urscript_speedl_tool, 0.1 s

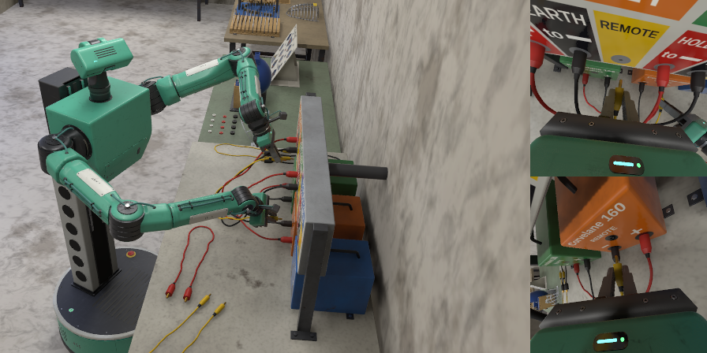R 105 1169 1405, 53 71 46, -4 56 -82, 14. L 114 1025 1578, 50 86 -3, -6 0 -100, 14. Base. Camera 1287, 4 58 82, 100 -7 0

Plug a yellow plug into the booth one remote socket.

speedl(in_tool([0.019, -0.005, 0.020, 0.00, 0.00, 0.00]), a=5) # right
rq_move(254) # right
speedl(in_tool([0.030, -0.001, 0.031, 0.00, 0.00, 0.00]), a=5) # left
rq_move(254) # left
set_base([0.000, 0.000, 0.00])
